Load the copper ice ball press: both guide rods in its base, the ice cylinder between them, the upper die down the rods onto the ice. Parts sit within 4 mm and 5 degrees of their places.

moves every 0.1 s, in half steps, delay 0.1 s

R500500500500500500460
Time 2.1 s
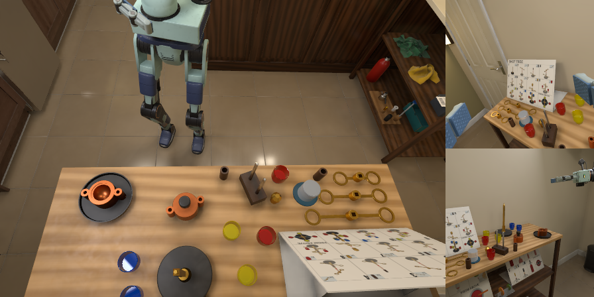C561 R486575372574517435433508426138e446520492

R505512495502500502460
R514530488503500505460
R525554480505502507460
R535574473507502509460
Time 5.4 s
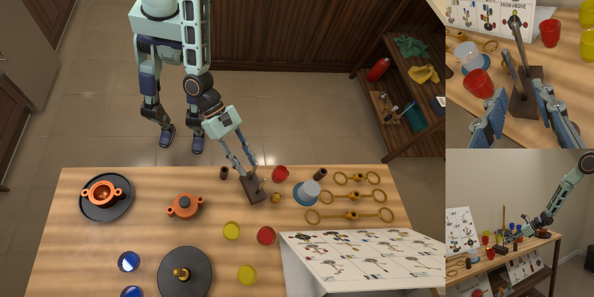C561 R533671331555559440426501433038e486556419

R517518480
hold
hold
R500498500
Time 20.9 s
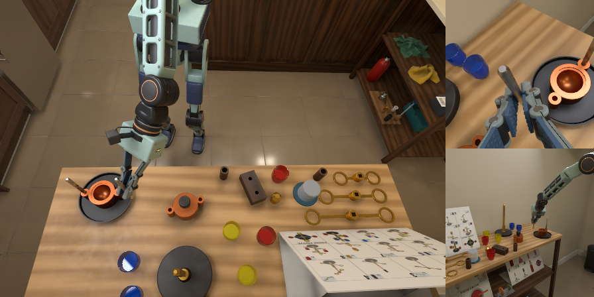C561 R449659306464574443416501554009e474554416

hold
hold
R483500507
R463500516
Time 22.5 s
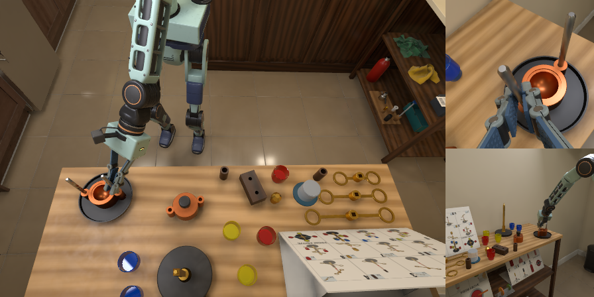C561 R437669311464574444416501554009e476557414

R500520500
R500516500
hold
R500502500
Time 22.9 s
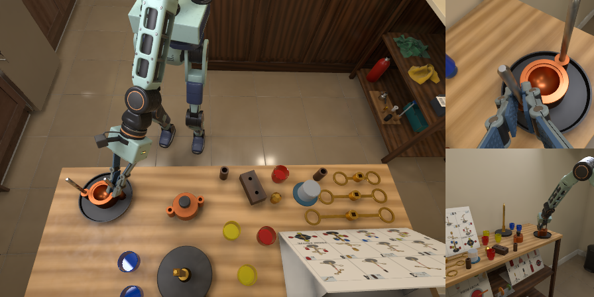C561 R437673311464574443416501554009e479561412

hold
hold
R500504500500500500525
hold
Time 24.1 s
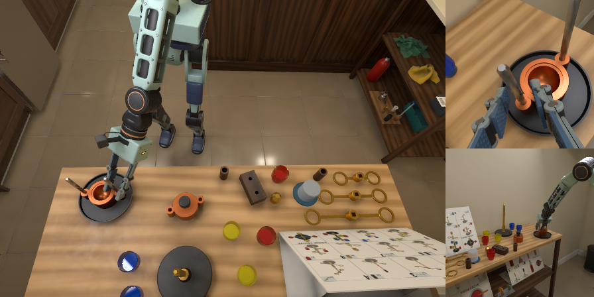C561 R437674311464574443416500554034e479561412

R518464525
R538448538
R556448541500496500500
R569462527498484500500
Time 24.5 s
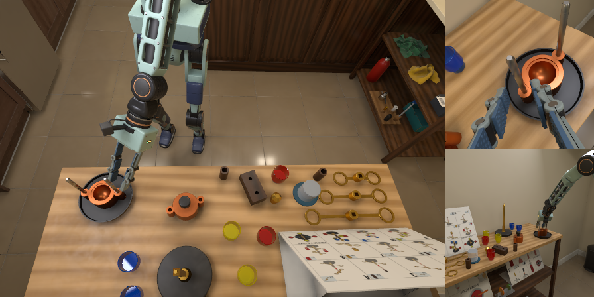C561 R443665317465574443415501553034e481555418

R575482514496472499540
R588494506496466499540
R600494506494464499540e573514540
R607492505494462499534e569518539
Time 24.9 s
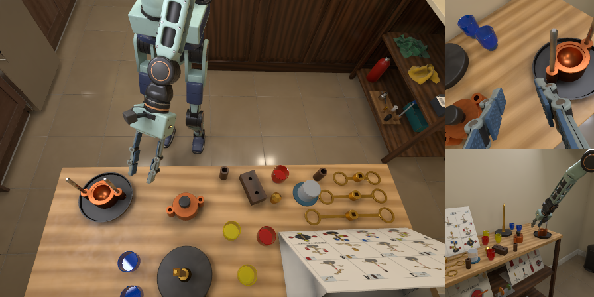C561 R460661320478573435406503534053e492551427

R605490504494462499500e561520536
R605492504494464497500
R605492504494464497500
R607492505494464499500
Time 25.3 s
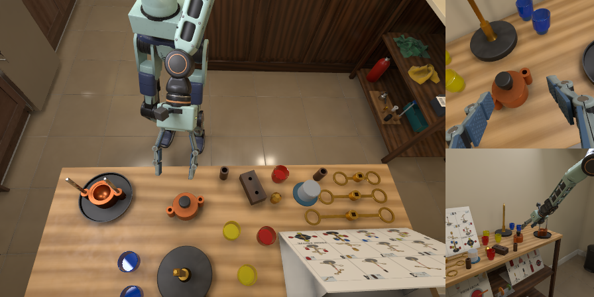C561 R483659321498570428400505507080e505555435

R606494507494462499500
R606494507494462499500
R604492506494464497500
R602492506494464497500e517514509
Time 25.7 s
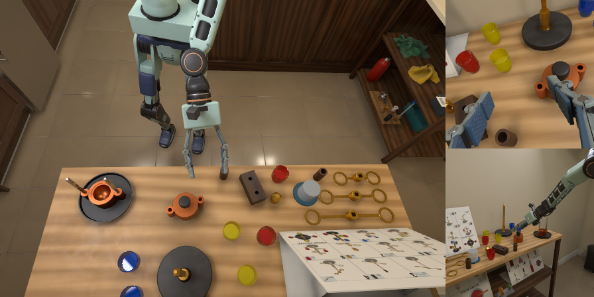C561 R506658322518566428402505479080e510557440

R596494505494462499500e518518503
R586498505494462499500
R574502506494464497500
R566504504494464497500
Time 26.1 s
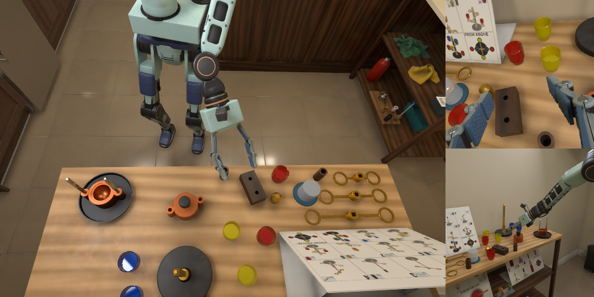C561 R528657324541563434413504450080e513561439

R562508504494464497500
R576514506494470497500e511530483
R590520506496476497500e521538493
R602528508496478499500e521542493
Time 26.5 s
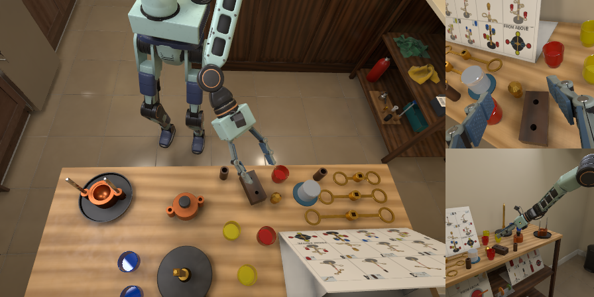C561 R545660325556560443427503432080e516567436

R598536505496476499500e518548487
R592542506496474497500e517554482
R584544505496474497500
R564538506496480497500
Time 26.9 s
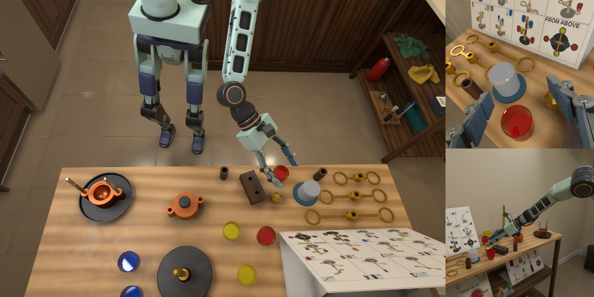C561 R563667326565558451439502421080e518575433

R540526502496488499500
R520512501498494500500
R506504501
hold
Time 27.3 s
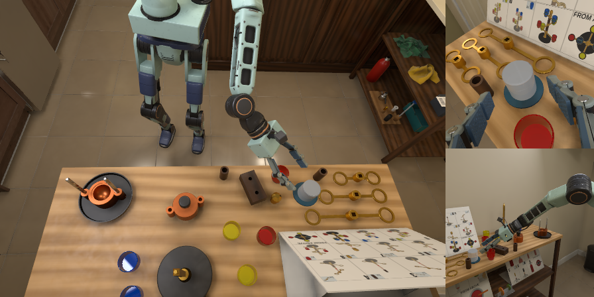C561 R571672326569557456446500416080e519582430

hold
R511508492
R523520483
R534530479
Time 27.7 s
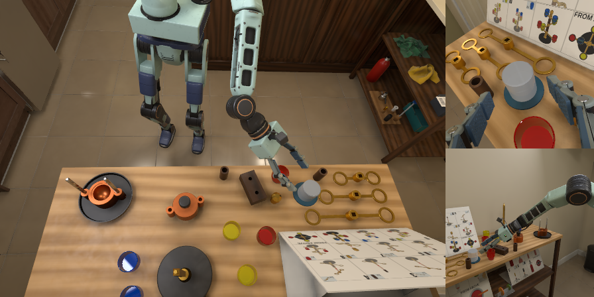C561 R572673325569557456446501416080e519583429

R538534476e502550484
R538532476e501554480
R536530477e497548481
R529524480e497542483
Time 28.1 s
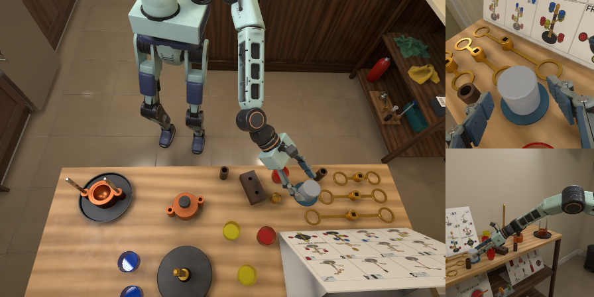C561 R580680320569558456446501416080e519593425

R520518487498500500500
R513510492
hold
hold
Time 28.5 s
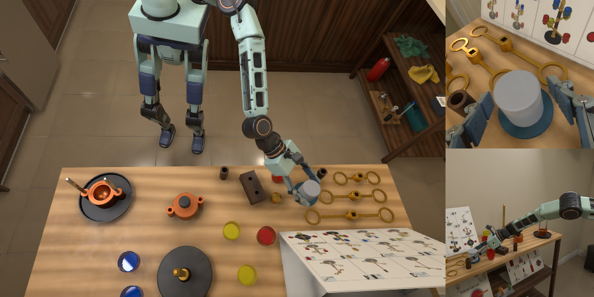C561 R584684318569557456446500416080e518600423

R498500500500500500460
R500500500500500500460
R500500500500500500460
R500500500500500500460
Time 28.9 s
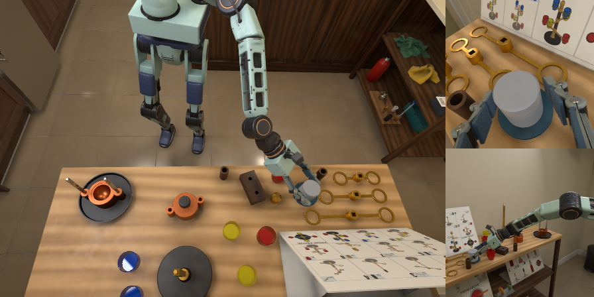C561 R584684318569557456446500416063e518600423

R500500500500500500460
R500500500500500500490
R500500500500500500490
R500500500500500500490
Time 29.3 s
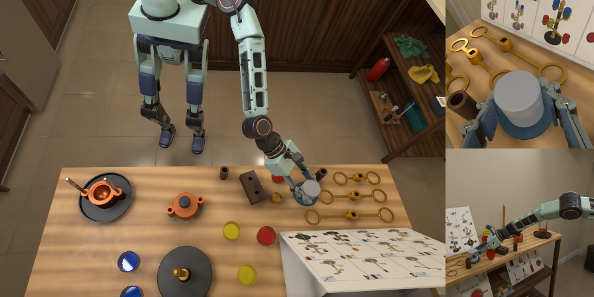C561 R584683318569557456446501416053e518600423

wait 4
R498478500
R498454500
R498428502
R490420500e501448516
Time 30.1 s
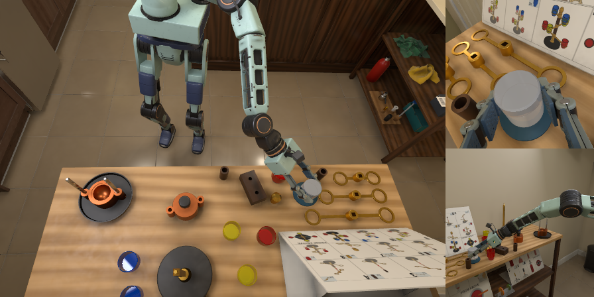C561 R584679318569557456446501416053e518596423

R478420499
R466428499
R460446498500510500500
R458464495500522500500
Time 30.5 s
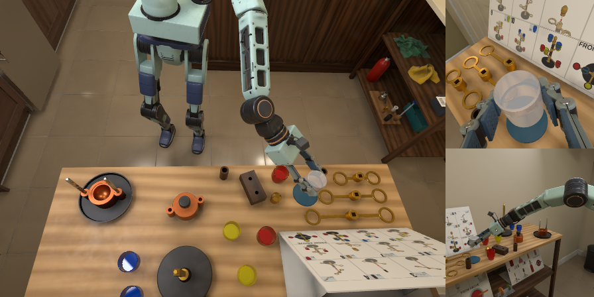C561 R580663318569557456446500416053e517584426

R454474497500530500500e512460540
R438474496500536500500e513460545
R424472496500536500500e508458542
R414470495500536500500e500456536
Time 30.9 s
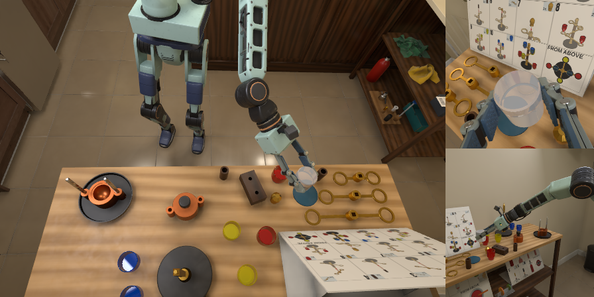C561 R568656317559557442430501429053e519575434

R410468492502536500500e497458532
R408468492502538500500
R410468494500538502500
R410470496500538502500
